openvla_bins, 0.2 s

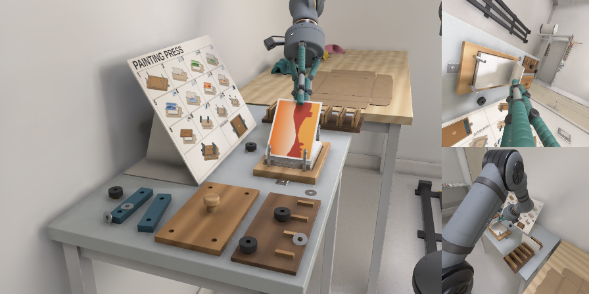R 191 -106 994, -12 91 -39, 69 -20 -70, 5. Base. Camera 416, -2 -93 -37

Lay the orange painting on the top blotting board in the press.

128 129 128 128 128 128 1 128 128 128
